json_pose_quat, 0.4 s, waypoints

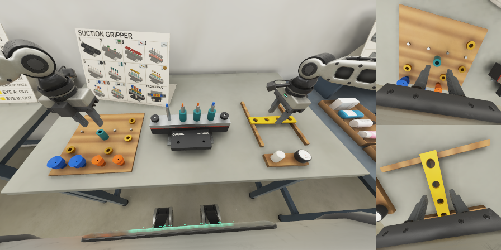R 447 -387 38, 0 0 -100, 100 0 0, 54. L 399 306 97, 0 0 -100, 0 -100 0, 40. Base. Head -3 52. Camera 115 -4 426, 61 -3 -79, -5 -100 0
{"right": {"position": [0.447, -0.387, 0.038], "rotation": [0.000, 0.708, 0.707, 0.002], "gripper": 0.054}, "left": {"position": [0.399, 0.306, 0.097], "rotation": [0.000, 1.000, 0.000, -0.001], "gripper": 0.040}, "base": [0.000, 0.000, 0.000], "head": [-0.053, 0.909]}

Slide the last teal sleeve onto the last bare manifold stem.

{"left": {"position": [0.399, 0.310, 0.065], "rotation": [-0.002, 1.000, 0.000, 0.000]}, "head": [-0.053, 0.908]}
